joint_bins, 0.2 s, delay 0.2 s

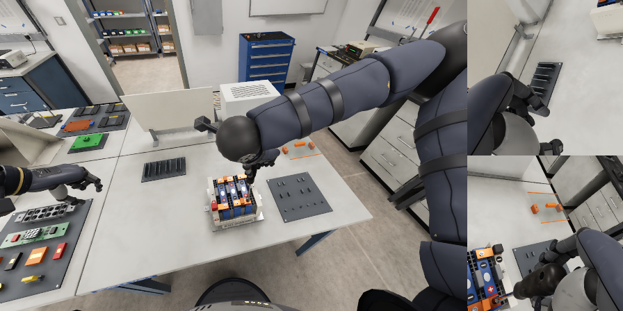R joints 115 19 -106 126 82 -100 142, 415 -75 303, 0 1 -100, 78 -62 -1, 24, tips 10 25 124, 24 64 125, 6 64 125, -10 43 56, -22 42 51. L joints 110 105 -112 122 97 -56 -21, 390 399 243, 0 0 -100, -82 57 0, 19, tips 15 -23 125, 16 -70 125, 6 -43 74, -10 -40 66, -21 -39 59. Torso joints 865. Base. Camera 129 -5 675, 67 -4 -74, -5 -100 0

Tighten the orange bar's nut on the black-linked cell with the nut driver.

133 115 118 105 164 126 166 18 129 128 129 128 128 128 128 128 128 128 128 128 128 128 128 128 129 128 128 128 128 127 49 128 128 128 128 128 128 128 128 128 128 128 128 128 128 128 128 128 128 128
